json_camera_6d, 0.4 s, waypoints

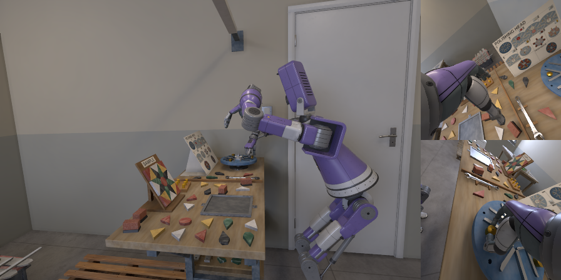R 302 130 1809, 6 99 15, -66 15 -74, 10, tips 17 29 107, 19 63 108, 7 45 63, -10 43 56. L 156 -86 1477, 5 99 15, 98 -2 -21, 96, tips 15 12 123, 21 -106 124, 4 -106 125, -13 -107 122. Base. Camera 480, -5 -99 -15
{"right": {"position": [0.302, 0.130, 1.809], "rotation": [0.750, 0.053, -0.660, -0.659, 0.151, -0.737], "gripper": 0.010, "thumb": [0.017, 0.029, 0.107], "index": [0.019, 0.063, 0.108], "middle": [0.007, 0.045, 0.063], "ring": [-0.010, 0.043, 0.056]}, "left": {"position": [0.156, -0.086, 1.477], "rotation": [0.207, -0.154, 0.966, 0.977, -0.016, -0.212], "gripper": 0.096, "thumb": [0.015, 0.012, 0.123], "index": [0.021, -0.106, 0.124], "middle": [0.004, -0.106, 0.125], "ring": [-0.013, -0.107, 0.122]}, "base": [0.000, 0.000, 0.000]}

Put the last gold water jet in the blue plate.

{"right": {"position": [0.304, 0.130, 1.810], "rotation": [0.064, 0.142, -0.988, -0.997, 0.060, -0.056], "gripper": 0.000, "thumb": [0.017, 0.034, 0.105], "index": [0.020, 0.055, 0.104], "middle": [0.007, 0.044, 0.063], "ring": [-0.010, 0.042, 0.056]}, "left": {"position": [0.156, -0.087, 1.477], "rotation": [0.206, -0.153, 0.966, 0.977, -0.016, -0.211], "gripper": 0.096, "thumb": [0.015, 0.012, 0.123], "index": [0.021, -0.106, 0.124], "middle": [0.004, -0.106, 0.125], "ring": [-0.013, -0.107, 0.122]}, "base": [0.000, 0.000, 0.000]}
